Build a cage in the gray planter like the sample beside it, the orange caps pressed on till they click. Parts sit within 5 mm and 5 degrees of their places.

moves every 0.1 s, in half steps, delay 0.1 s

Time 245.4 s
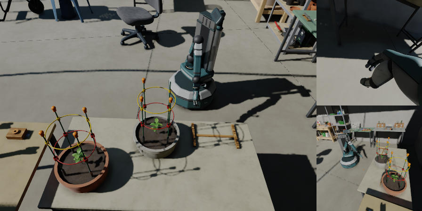C546 R601887637538592492448514415035t515522624i524571625m506572625e595762718

R417588490492514504500
R417588492492514504500
R418586494492514504500
R418588494494514504500
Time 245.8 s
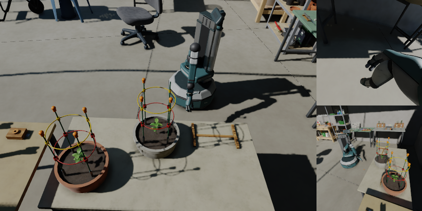C546 R586905635534593484440509420035t515522624i524571625m506572625e588773704

R418586494494514504500
R418586494494514504500
R422588494492512504500
R433592490494510504500
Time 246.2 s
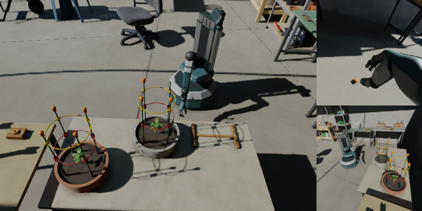C546 R570923633530593478433504426035t515522624i524571625m506572625e578787692

R451594487496506504500
R475590485496502504500
R495580486498498502500
R501550490
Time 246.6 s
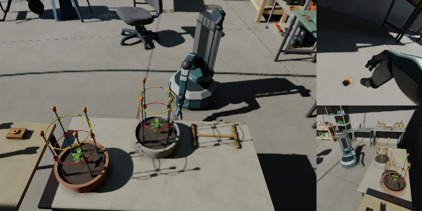C546 R562942630527593474430500428035t515522624i524571625m506572625e571806684

R502520496
hold
R500500500
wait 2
R508522492500498500500
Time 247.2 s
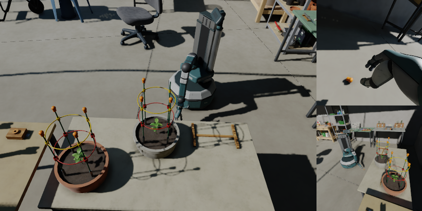C546 R562946629527593474431500428035t515522624i524571625m506572625e570812682

R515544485500496500500
R519558481500494500500
R519556481
R519556481498496500500
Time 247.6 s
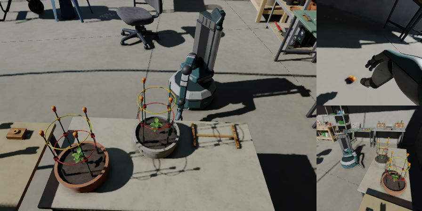C546 R564954627528593475432500426035t515522624i524571625m506572625e572820679

R517550483498496500500
R511532489
R504512496500498500500
hold
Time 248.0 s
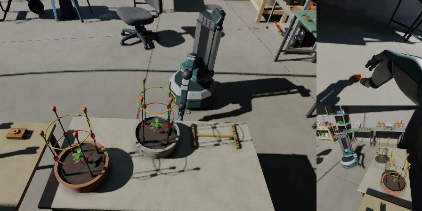C546 R568963623528593475434500424035t515522624i524571625m506572625e574830677

hold
hold
R508522494500498500500
R515542487500496500500
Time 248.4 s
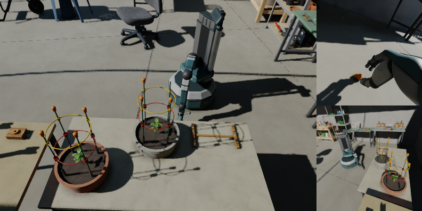C546 R568964623528593475435500424035t515522624i524571625m506572625e574830677

R517550487
R513538489500498500500
R508524496
hold
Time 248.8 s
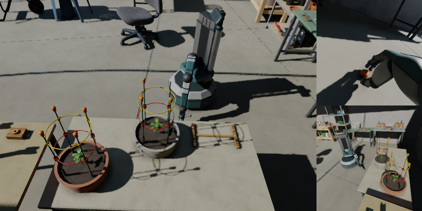C546 R571973621529593476437500423035t515522624i524571625m506572625e576839677

hold
Rt500506500i500495500m500495500
hold
Rt500506500i500495500
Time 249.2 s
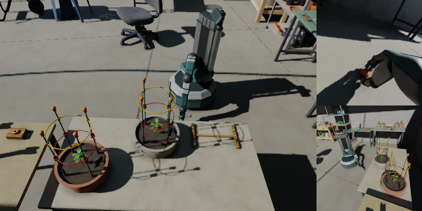C546 R571973621529593476437500423030t515524625i524569625m506569625e576840677

Rt500505500i500495500m500495500
Rt500504500i500495500m500495500
Rt500504500i500495500m500495500
Rt500504500i500495500m500495500
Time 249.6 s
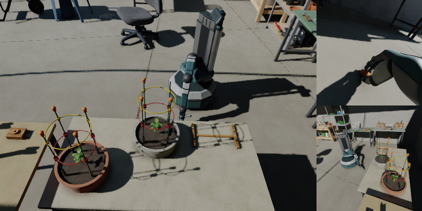C546 R571973621529593476437500423018t515530625i524563625m506564625e576840677

Rt499500500i500495500m500500499
Rt500499500i500495500m500501500
R500500500500500500500
Rt501509498i499498499m500496499
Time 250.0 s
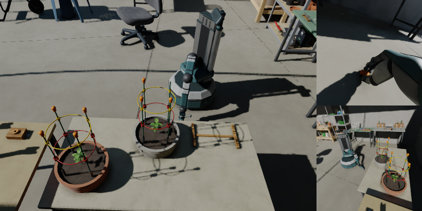C546 R571973621529593476437500423016t515530625i524558626m506563625e576840677

Rt501514496i499497498m500493498
R500496500t501510498i499498499m500495499
R500476500t501509498i499496499
R500452500t501510498m499494498
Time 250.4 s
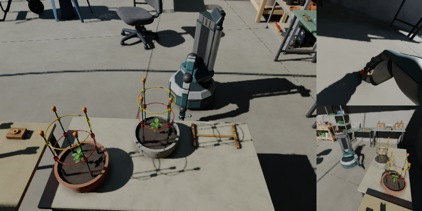C546 R571973621529593476437500423012t515533624i524559625m507562626e576840677

R500440500t501510497i499494498
R502446500t501512497i499493498m499492497
R502466500m500492497
R502484500t501512496
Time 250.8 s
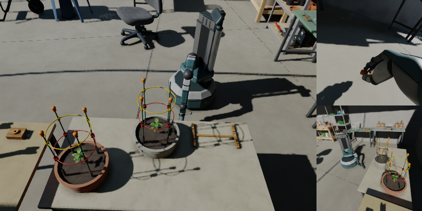C546 R571962621529593476437500423011t515534624i524557625m506562626e576829677

hold
hold
hold
R497462490500498502500
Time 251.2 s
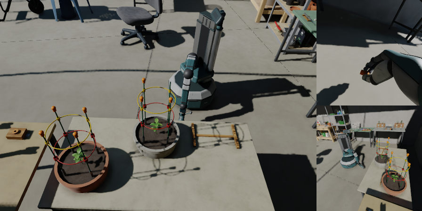C546 R571961621529593476437500423011t515534624i524557625m506562626e576827677

R493424480500496504500
R489396477498492508500t501513496m500492496
R489394481499488512500
R489390485499486516500
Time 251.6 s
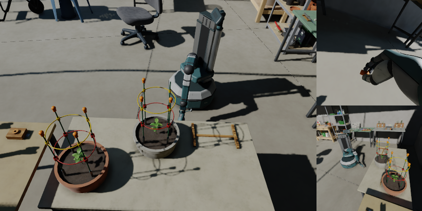C546 R569945618526594477440497420011t515534624i524557625m507561626e576816679

R487388485501484518500t501514496m499491497
R485390489501482520500
R483390489499480522500
R483390491499480524500
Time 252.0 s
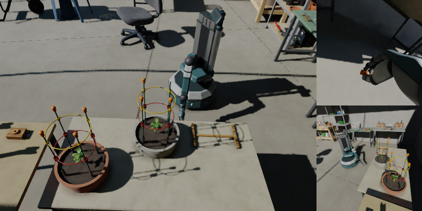C546 R566923615516596479451490414010t515534624i524557625m506561626e577798686

R483390491499480524500
R484390493501478524500
R482390493501478526500
R482390495500478528500
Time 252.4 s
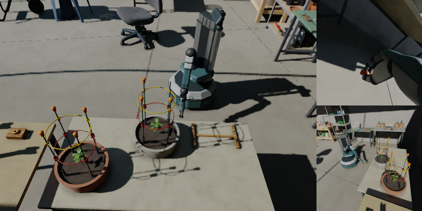C546 R562900613502598481467482407010t515534624i524557625m506561626e579782696

R482390495500478528500i498494498m500491496
R482390497502478530500t501514495
R482390497502478530500
R482392497502478530500
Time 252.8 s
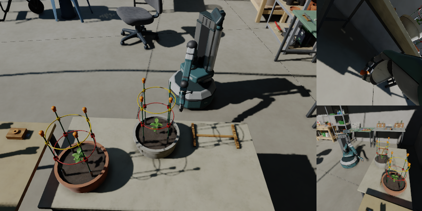C546 R557878613485597480486478404010t515534624i524557625m506561626e581770708

R482392495500478530500
R480392497500478532500
R480392497502478532500
R480392497502480532500
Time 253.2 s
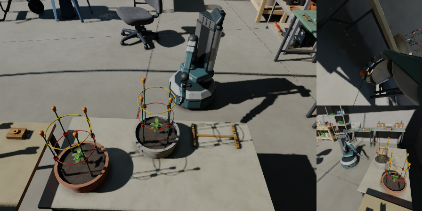C546 R553855612467591476507477403010t515534624i524557625m506561626e584762720

R480392497502480532500
R480392497502480532500
R480392497502482532500
R480392497502482532500
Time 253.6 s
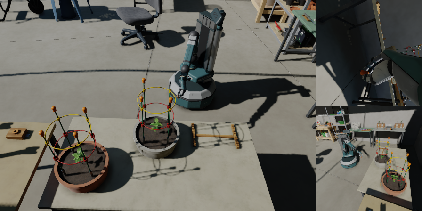C546 R549833611451583472525482405010t515534624i524557625m506561626e586757729

R480392497502482532500m499490495
R480394497502482532500
R478394497502484532500t501515495
R478394497502484532500
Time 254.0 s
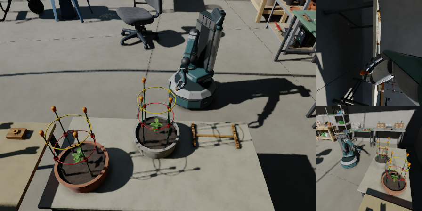C546 R544810610438570466540491409010t515534624i524557625m506561625e588755736

R480394497502484532500
R482400495504486530500
R482414497503490524500
R488448499501494514500
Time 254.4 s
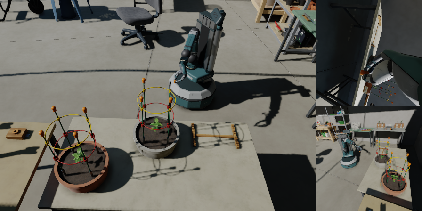C546 R540789609428557460551503414010t515534624i524557625m505561625e588754738

hold
hold
hold
R500500500
R500496500
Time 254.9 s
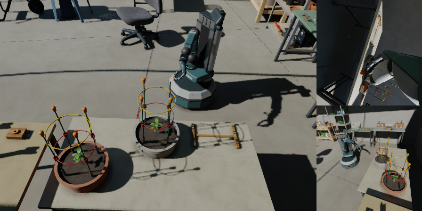C546 R539784609427554459552505415010t515534624i524557625m505561625e588754738

R500490500e500492500
R500484500e500482500
R500476500e500474500
R500472500t500515495e500468500
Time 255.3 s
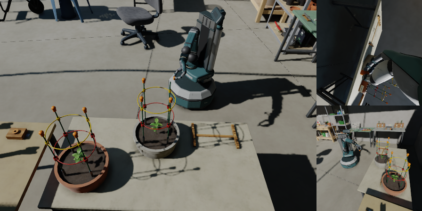C546 R539782609427554459552505415010t515534624i524557625m505561625e588753738

R500464500e500462500
R500458500e500458500
R500452500e500456500
R500446500e500456500
